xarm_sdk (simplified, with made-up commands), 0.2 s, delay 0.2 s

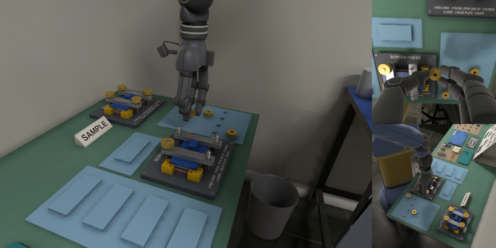R 586 53 883, 0 0 -100, 62 -79 0, 17, tips 0 -20 176, 15 20 178, -15 19 178. Camera 114 341 1157, 75 -44 -50, -49 -87 4
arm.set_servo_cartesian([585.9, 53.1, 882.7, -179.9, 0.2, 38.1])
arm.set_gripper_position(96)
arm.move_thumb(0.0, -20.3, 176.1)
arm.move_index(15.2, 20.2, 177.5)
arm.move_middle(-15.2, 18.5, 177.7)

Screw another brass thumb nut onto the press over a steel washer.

arm.set_servo_cartesian([558.1, 89.5, 900.5, -179.6, 0.0, 82.0])
arm.set_gripper_position(15)
arm.move_thumb(0.0, -9.8, 172.1)
arm.move_index(15.2, 12.3, 175.1)
arm.move_middle(-15.2, 10.4, 174.5)
